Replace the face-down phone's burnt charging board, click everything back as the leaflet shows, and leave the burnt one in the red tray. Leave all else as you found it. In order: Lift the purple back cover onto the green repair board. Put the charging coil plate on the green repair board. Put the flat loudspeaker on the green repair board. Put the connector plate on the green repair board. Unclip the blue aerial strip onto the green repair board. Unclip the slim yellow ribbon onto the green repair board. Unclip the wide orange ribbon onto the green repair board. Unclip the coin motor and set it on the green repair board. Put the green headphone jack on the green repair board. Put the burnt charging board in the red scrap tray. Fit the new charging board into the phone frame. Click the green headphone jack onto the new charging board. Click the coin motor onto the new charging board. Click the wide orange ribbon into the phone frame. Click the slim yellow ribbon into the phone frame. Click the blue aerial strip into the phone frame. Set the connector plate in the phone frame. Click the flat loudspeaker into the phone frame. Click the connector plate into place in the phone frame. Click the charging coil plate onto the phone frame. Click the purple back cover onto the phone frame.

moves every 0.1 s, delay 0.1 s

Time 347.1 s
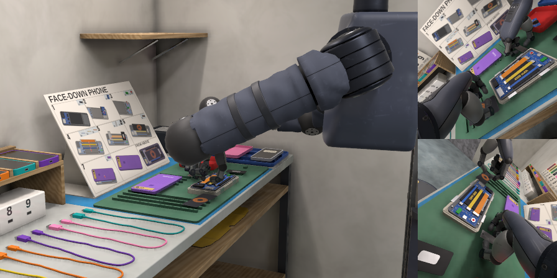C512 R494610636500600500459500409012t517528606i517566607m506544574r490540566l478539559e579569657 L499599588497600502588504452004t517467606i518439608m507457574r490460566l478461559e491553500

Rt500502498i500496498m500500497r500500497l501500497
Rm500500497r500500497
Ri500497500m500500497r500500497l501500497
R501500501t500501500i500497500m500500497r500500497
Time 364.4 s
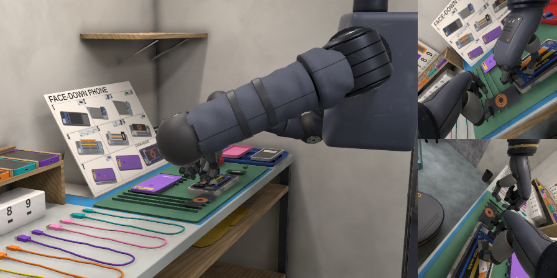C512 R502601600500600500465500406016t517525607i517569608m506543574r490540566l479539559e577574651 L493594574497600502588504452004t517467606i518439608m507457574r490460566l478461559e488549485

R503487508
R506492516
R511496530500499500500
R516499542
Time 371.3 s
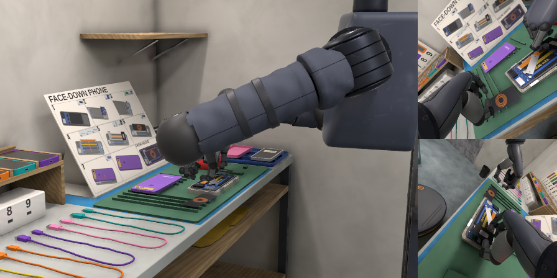C512 R507603627498600500460499408012t518528607i518565607m506544566r490542559l479541553e591567661 L493594574497600502588504452004t517467606i518439608m507457574r490460566l478461559e488549485

hold
hold
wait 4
R500500499
R500501499500500499500
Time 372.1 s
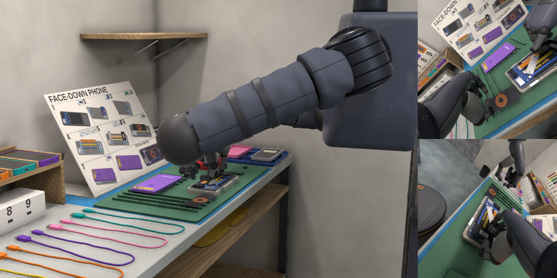C512 R507604627498600500460499408012t518528607i518565607m506544566r490542559l479541553e591567660 L493594574497600502588504452004t517467606i518439608m507457574r490460566l478461559e488549485

R500502499
R500502500
hold
R500501500
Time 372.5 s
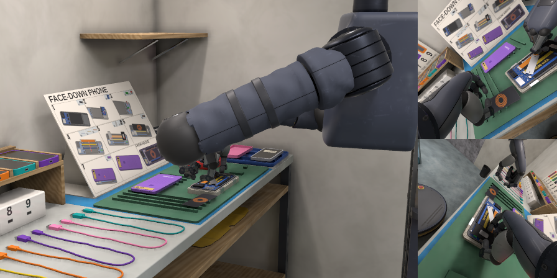C512 R507605627499600500460500408012t518528607i518565607m506544566r490542559l479541553e591568660 L493594574497600502588504452004t517467606i518439608m507457574r490460566l478461559e488549485

hold
hold
hold
R500500500t500502499i500498500
Rt500501500i500499500
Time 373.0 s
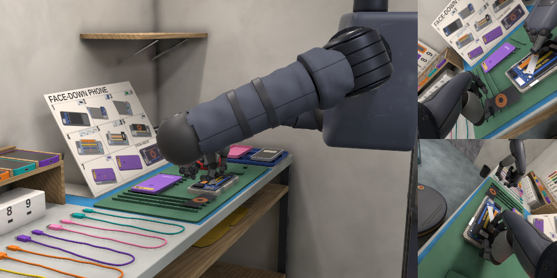C512 R507605627499600500460500408012t518528607i518565607m506544566r490542559l479541553e591568660 L493594574497600502588504452004t517467606i518439608m507457574r490460566l478461559e488549485

Rt500499500i500501500
Rt500497500i500502500
Rt500496501i500504500
Rt499495501i499505500
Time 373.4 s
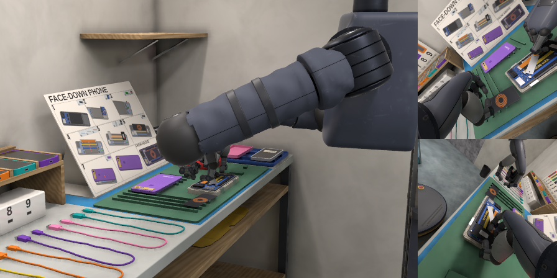C512 R507605627499600500460500408014t518526606i517566607m506544566r490542559l479541553e591568660 L493594574497600502588504452004t517467606i518439608m507457574r490460566l478461559e488549485

Rt499494500i499506500m500499504r500499503l500499502
Rt499496499i499505500m500500506r500498503l501498503
Rm500500506r500498504l501498503
Rm500500504r500499503l501499503
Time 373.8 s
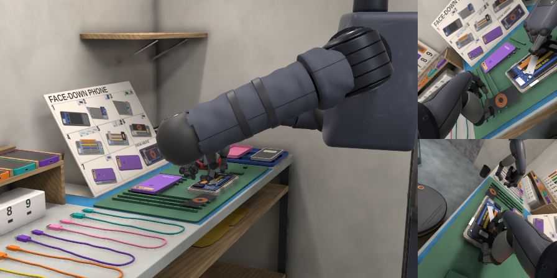C512 R507605627499600500460500408023t517520607i517573607m506544570r490540561l479539555e591568660 L493594574497600502588504452004t517467606i518439608m507457574r490460566l478461559e488549485

Rm500500503l500500502
R500499500r500500502
R500498500l500500501
R500497500r500501502l500500502
R500495500
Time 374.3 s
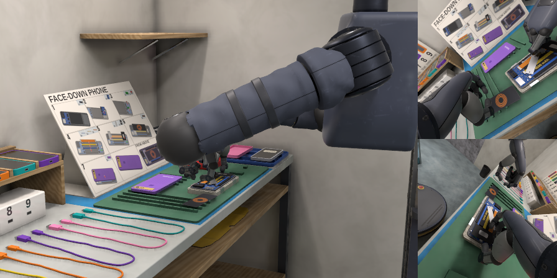C512 R507605627499600500460500408024t516520606i516574607m506544574r490539565l479539558e591568660 L493594574497600502588504452004t517467606i518439608m507457574r490460566l478461559e488549485

R500492499
R500490499
hold
R501498500
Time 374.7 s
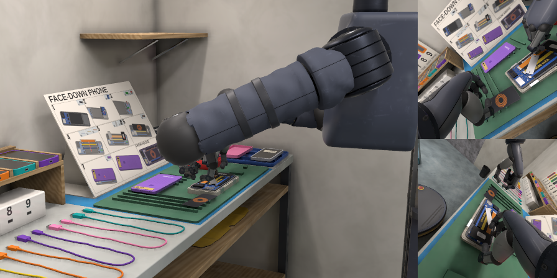C512 R507602626499600500460500408024t516520606i516574607m506544574r490540566l478539560e590567661 L493594574497600502588504452004t517467606i518439608m507457574r490460566l478461559e488549485

hold
R500500500
hold
hold
R500500500
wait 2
Rt501507500i501492500
R501500500t501511500i501488500
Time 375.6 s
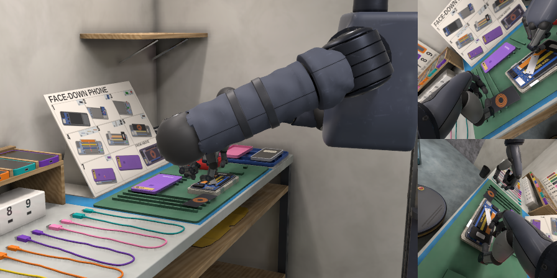C512 R507601626499600500460500408024t516520606i516574607m506544574r490540566l478539560e590567661 L493594574497600502588504452004t517467606i518439608m507457574r490460566l478461559e488549485

R502500500t501511500i501489500
R503500499499500500500t500507500i500495500
R503501499t499497500i500499500
R503502499499500500500t500497499i501496499m500500499r500500498l500501499
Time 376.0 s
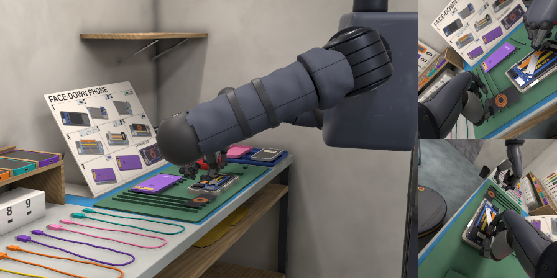C512 R508601626499600499460499408006t517531606i518562608m507544574r490540566l478539560e591567661 L493594574497600502588504452004t517467606i518439608m507457574r490460566l478461559e488549485

R502503499499500500500t500499500i500499500m500500501r500500501l501500500
R502504499499500500500t501503500m500500501r500500501
R502505499499500500500t500504500r500500501
R501504500t500502499i500497499m500500499r500500499
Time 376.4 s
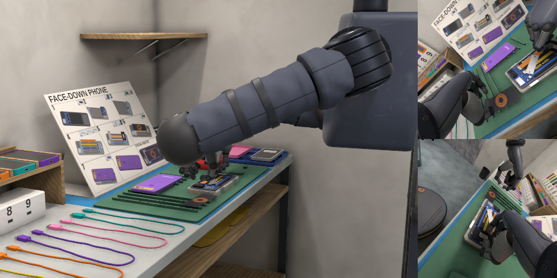C512 R509603626499600498460498408007t517530606i518561608m507544574r490540566l479539560e592567661 L493594574497600502588504452004t517467606i518439608m507457574r490460566l478461559e488549485

R500504500t500504498i501494498m500500497r500500497l500500498
R500505500t500501500i500499500m499500500r500500499l500501500
R500504500i499503501m500500501r500500501
R500503500m500500502l500500501
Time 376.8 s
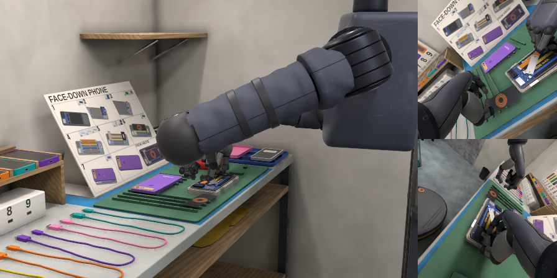C512 R509605626499600497460497408001t517534605i519557606m506544573r490540565l479539559e593567660 L493594574497600502588504452004t517467606i518439608m507457574r490460566l478461559e488549485

hold
Rt500499502i499503502
Rt500498502
Ri499504502
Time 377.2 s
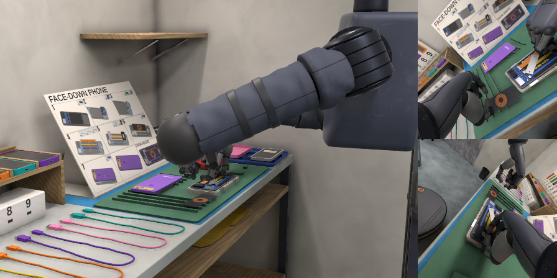C512 R509605626499600497460497408002t518534605i518559607m506544574r490540566l479539560e593567660 L493594574497600502588504452004t517467606i518439608m507457574r490460566l478461559e488549485

Rt500498502i499504502
R500506500
R500509500t500497502
R501511500i499504503
R501513500t500497503
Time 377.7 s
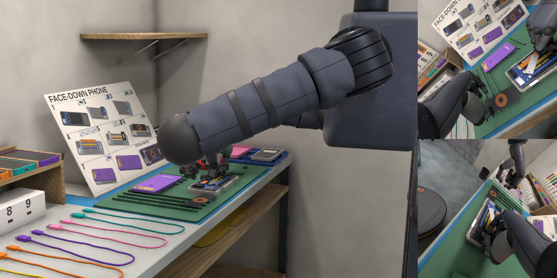C512 R509605626498600497460497408003t518534605i518560606m506544575r490540566l479539560e593568660 L493594574497600502588504452004t517467606i518439608m507457574r490460566l478461559e488549485

hold
R501511499500500499500t500497504i499504504
R501509500
R501506500t500496504
R501504500t500496504i499505504
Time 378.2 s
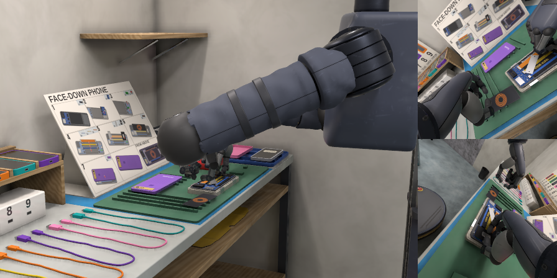C512 R509605626498600497460497409003t518534605i518560607m506544575r490540566l479539560e593568660 L493594574497600502588504452004t517467606i518439608m507457574r490460566l478461559e488549485

R500503499i499505504
hold
R501503500
hold
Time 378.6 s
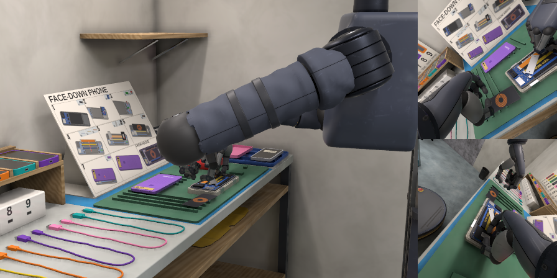C512 R509604626498600497460497409004t518533607i518561609m506544575r490540566l479539560e593567660 L493594574497600502588504452004t517467606i518439608m507457574r490460566l478461559e488549485

hold
R501501500i499504502
R500497500t499492502i498508502
R498495501501500500500t498483501i497517500
R496494501t499485500i498514498
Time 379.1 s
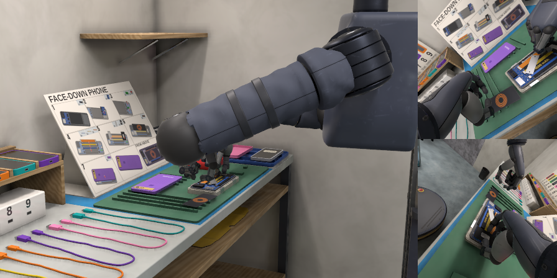C512 R509604626499600497460497409012t517528609i517567611m506544575r490540566l479539560e593567661 L493594574497600502588504452004t517467606i518439608m507457574r490460566l478461559e488549485

R496494501502500500500t500494499i500505498
R496494501t500501497i500498498
R497496501501500500500t500503498
R499499501501500500500i500498499
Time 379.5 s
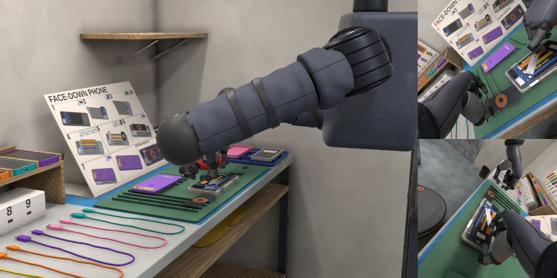C512 R507601626499600500460499408025t516519607i516575608m506544575r490540566l479539560e591567661 L493594574497600502588504452004t517467606i518439608m507457574r490460566l478461559e488549485

Ri500499500
hold
hold
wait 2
R500493499t501503500i501495500 L492500481
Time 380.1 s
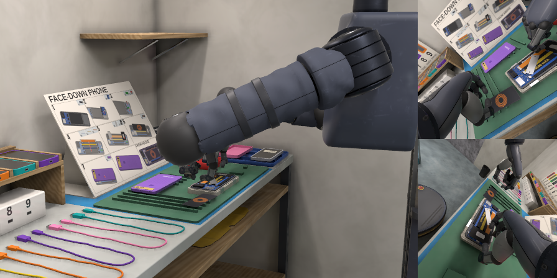C512 R507601627499600500460500408023t516520607i516574608m506544575r490540566l479539560e591566661 L493594574497600502588504452004t517467606i518439608m507457574r490460566l478461559e488549485

R500487499 L483500462
R499486497500503500500i501495500 L481500456
R499491494500507500500t500504500i500497500 L485500464e505489460
R499496492500512500500 L492500480
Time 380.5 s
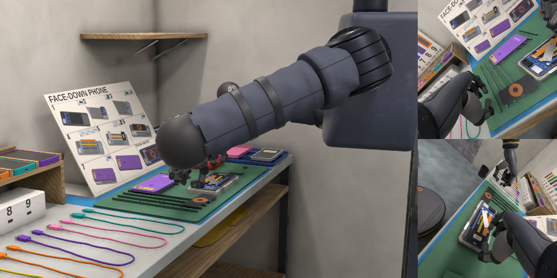C512 R507596625499600500455500410017t517524607i517568608m506544575r490540566l479539560e590565662 L486594558497600502588504452004t517467606i518439608m507457574r490460566l478461559e490546467

R498499491499516500500t500503500 L497500494
R498500489499519500500t500500499i500497499m500500499
R498500487500519500500t500501500i500499500m499500500
R498500486500519500500t500501499i500497499m500500499r500500499
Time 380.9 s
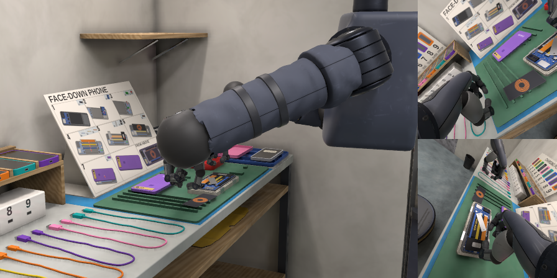C512 R506596621499600500434499425014t517526606i517566607m506544574r490540566l479539560e594567661 L485594557497600502588504452004t517467606i518439608m507457574r490460566l478461559e490545464

R498500487500519500500t500501500i500501500m500500501r500501500e505511491
R497500488500519501500r500501500
R497500488500519500500m500500501r500500501
R498500487499518500500
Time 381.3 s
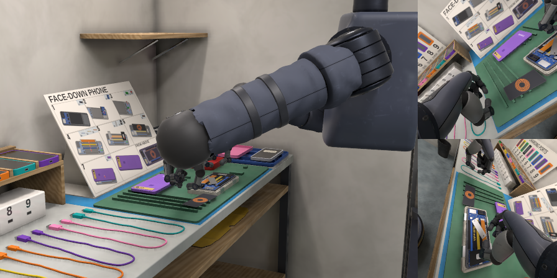C512 R505596616499600500416499446013t517527606i517566607m506543575r490541566l479539560e595572656 L485594557497600502588504452004t517467606i518439608m507457574r490460566l478461559e490545464

R498500487499518500500
R498500487500519500500
R498500487500519500500
R498502488500518501500
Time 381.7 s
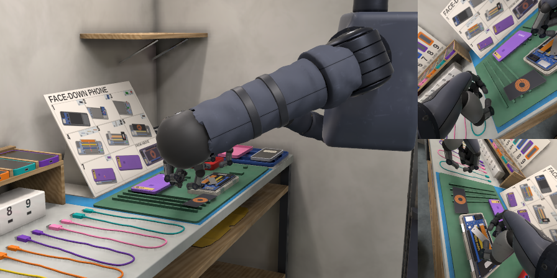C512 R504596611499600500405499468013t517527606i517567607m506543575r490540567l479539560e594576652 L485594557497600502588504452004t517467606i518439608m507457574r490460566l478461559e490545464

R498505489500516501500
R498508492500511500500
R499510495500506500500
R500509498501503500500
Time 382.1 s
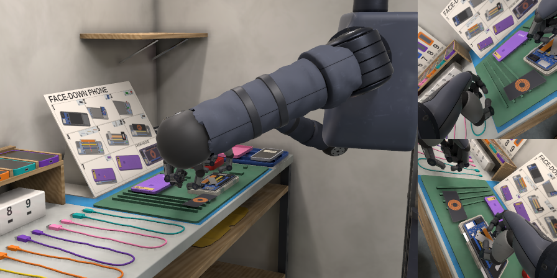C512 R503599607498600499401498488013t517527606i517567607m506543575r490540567l479539560e593582645 L485594557497600502588504452004t517467606i518439608m507457574r490460566l478461559e490545464

R500507500
R500504500
hold
hold
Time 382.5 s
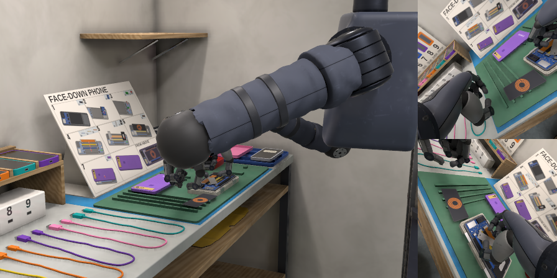C512 R503601607498600500401498489013t517527606i517567607m506543575r490540567l479539560e594583643 L485594557497600502588504452004t517467606i518439608m507457574r490460566l478461559e490545464

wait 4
R500505500500500499500
R500510500500500497500
R500510500
R499506501
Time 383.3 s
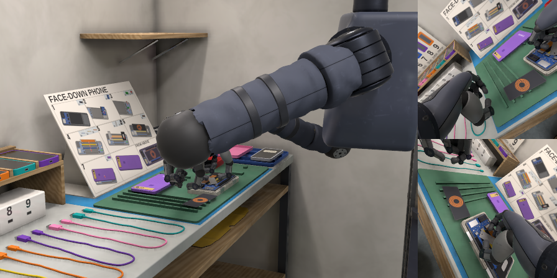C512 R503604607501600500401501489013t517527606i517567607m506543575r490540567l479539560e594584643 L485594557497600502588504452004t517467606i518439608m507457574r490460566l478461559e490545464

R500504500
R500503500
R500502500
Ri500501501
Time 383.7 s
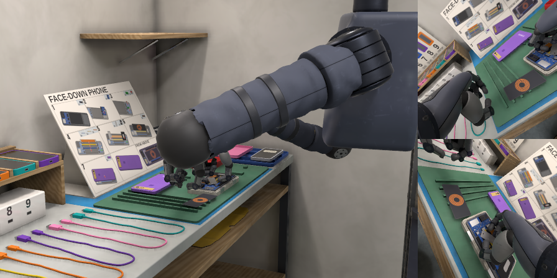C512 R503605607500600500401501489013t517527606i518566607m506543575r490540567l479539560e595584643 L485594557497600502588504452004t517467606i518439608m507457574r490460566l478461559e490545464

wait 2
R500502500t501505500i501493501
R500503500i501491501
Ri500495500
Rt500502500i500496500
Rt500499499i500498499m500500499r500500499
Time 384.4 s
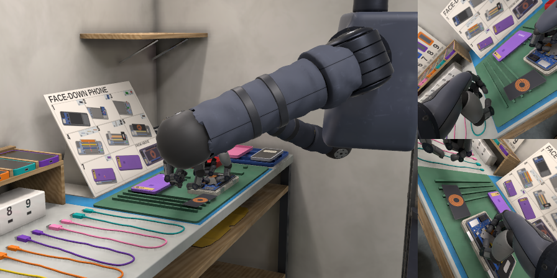C512 R503605607500600500401500489007t518530606i518561608m506543575r490540567l479539560e595584642 L485594557497600502588504452004t517467606i518439608m507457574r490460566l478461559e490545464

Rt501502498i501496498m500500497r500500497l500500498
Rl501500497
Rt500504499i500495499m500500497r500500497
Rt500503499m500500497r500500497l501501497
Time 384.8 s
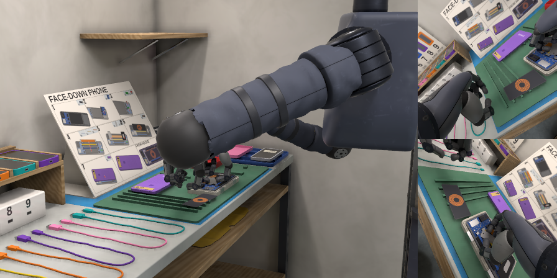C512 R503605607500600500401500489006t518531606i518561607m506544572r490540564l479539557e595584642 L485594557497600502588504452004t517467606i518439608m507457574r490460566l478461559e490545464

Rm500500497r500500497
Ri501494498m500500497r500500497l500500498
Rm500500497r500500497l500500498
hold
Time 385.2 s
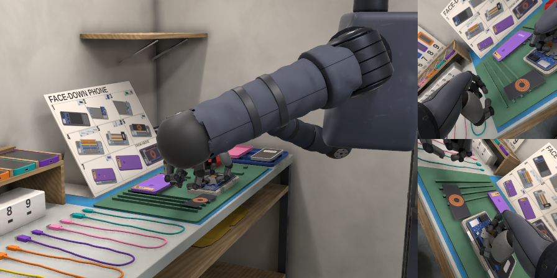C512 R503605607500600500401500489006t518531606i518561608m506544568r490540560l479540555e595584642 L485594557497600502588504452004t517467606i518439608m507457574r490460566l478461559e490545464

Rm500500497r500501497l500501498
R501502500
R501499500m500500497l500501498
R501496500m500501498r499501499
R501494500
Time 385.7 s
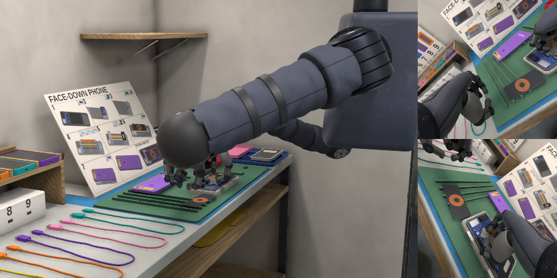C512 R503605607501600500401501489006t518532606i518561608m506544564r491541557l479541552e594584643 L485595557497600502588504452004t517467606i518439608m507457574r490460566l478461559e490545464

R501492500
R500491500t499502498r500502499l500501500
R500493501
R499496501
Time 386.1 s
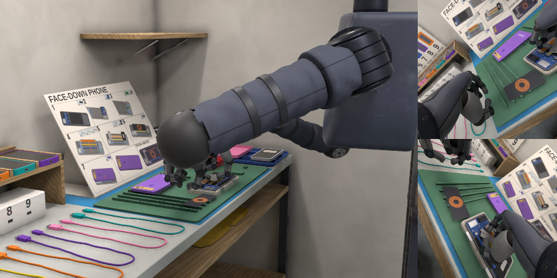C512 R503602607501600500401501489006t518531606i518561608m506545563r490542556l478541551e593583643 L485594557497600502588504452004t517467606i518439608m507457574r490460566l478461559e490545464

R500499500
hold
hold
hold
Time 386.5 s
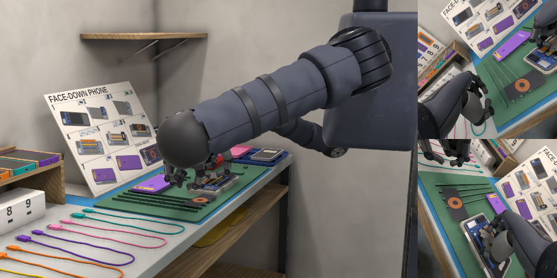C512 R503601607501600500401501489006t518531606i518561608m506545563r490543556l478542551e593583643 L485594557497600502588504452004t517467606i518439608m507457574r490460566l478461559e490545464

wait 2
R500500499500497500500
R499500499500493500500t499501499
R499500498500487500500i501495497r500500501
R499500497500483500500m500500501
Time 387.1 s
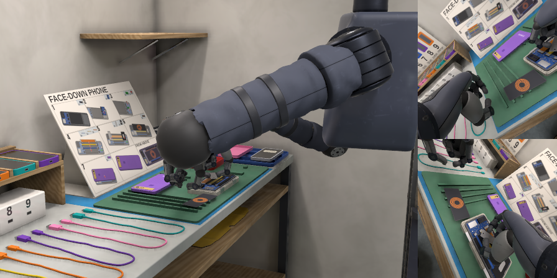C512 R503601606501600500402501482007t518531607i518561608m506545563r490543556l478542551e592582645 L485594557497600502588504452004t517467606i518439608m507457574r490460566l478461559e490545464

R500500496500481500500r500499501l501499501
R500499496500481500500
R499499495499481500500i501496498m500500501
R499500495499481500500t499502498
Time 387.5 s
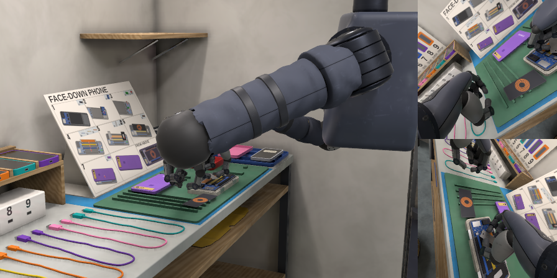C512 R503601605501600501409501459007t518531607i518560608m506545564r490542557l479541552e591578649 L485594557497600502588504452004t517467606i518439608m507457574r490460566l478461559e490545464

R499500496500481500500
R499500496500481500500
R499500496500480500500e490496503
R499500496499480500500
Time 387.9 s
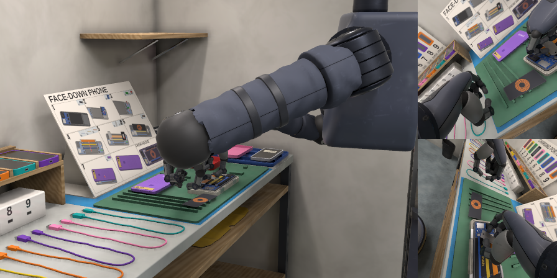C512 R502601603501600501424501435007t517531607i518561608m506545565r490542557l479541552e587575653 L485594557497600502588504452004t517467606i518439608m507457574r490460566l478461559e490545464

R499500495499481500500
R500500496500481500500
R500501496500482500500
R499502496500484500500
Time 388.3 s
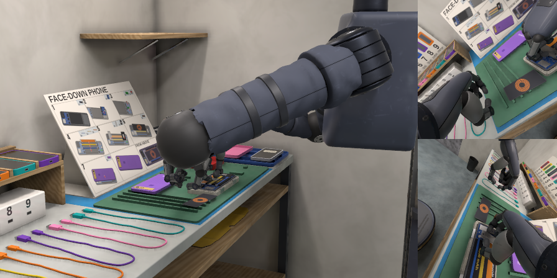C512 R502601601500600501446501416007t517531607i518561608m506545565r490542557l479541552e582573653 L485594557497600502588504452004t517467606i518439608m507457574r490460566l478461559e490545464

R499504497500489500500
R500505498500493500500
R501505499
R500504500
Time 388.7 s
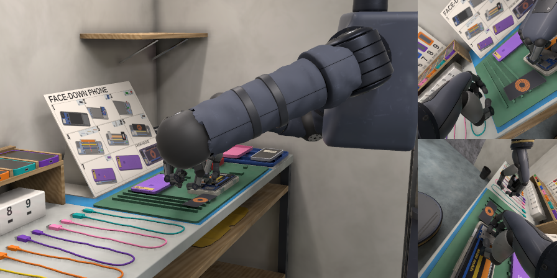C512 R502603600500600501461501408007t517531607i518561608m506545565r490542557l479541552e578573653 L485595557497600502588504452004t517467606i518439608m507457574r490460566l478461559e490545464

hold
hold
hold
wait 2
R501500500500503500500
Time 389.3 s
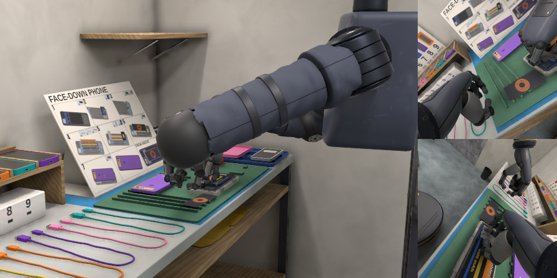C512 R501604600500600501462501408007t517531607i518561608m506545565r490542557l479541552e578573653 L485594557497600502588504452004t517467606i518439608m507457574r490460566l478461559e490545464

R500501499500505500500
R500502500500504500500
R500502500
hold
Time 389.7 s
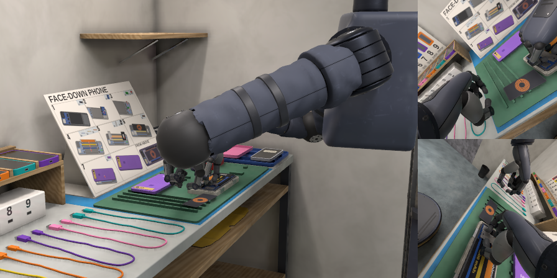C512 R502604600500600501457501410007t517531607i518560608m506545565r490542557l479541552e579574653 L485594557497600502588504452004t517467606i518439608m507457574r490460566l478461559e490545464

R500501499
hold
hold
R500500500
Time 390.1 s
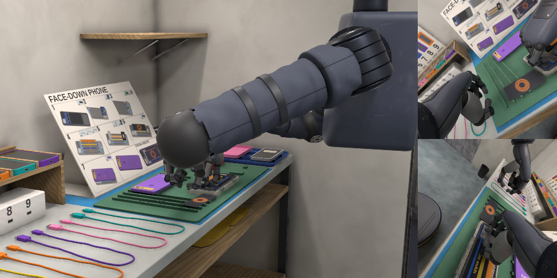C512 R502605600500600501457501410007t517531607i518560608m506545565r490542557l479541552e580574653 L485594557497600502588504452004t517467606i518439608m507457574r490460566l478461559e490545464

hold
Ri500497499
Rt500500499i500499500
Rt500499500i500501500
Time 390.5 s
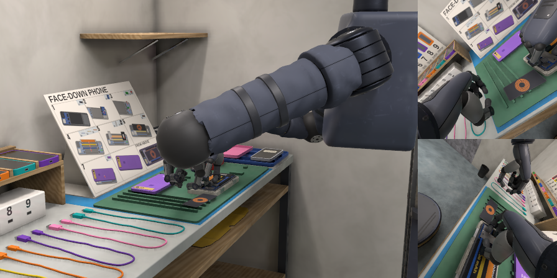C512 R502605600500600501457501410007t517531607i518561608m506545565r490542557l479541552e580574653 L485594557497600502588504452004t517467606i518439608m507457574r490460566l478461559e490545464

Rt500497500i500502499
Rt500496501i500504500
Rt499496500i499507500m500499504r500500502l500499502
Rt500497500m500500506r500497504l501497503
